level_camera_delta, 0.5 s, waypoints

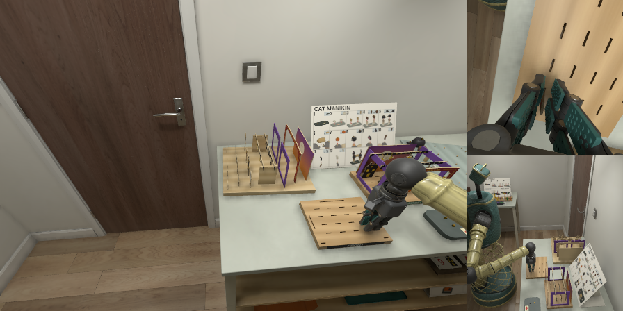R 465 615 412, 0 100 -1, -9 1 100, 13. Base. Camera 674, 0 61 79, 100 0 0

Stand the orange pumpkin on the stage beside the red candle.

R477420521500503500500 B500500500
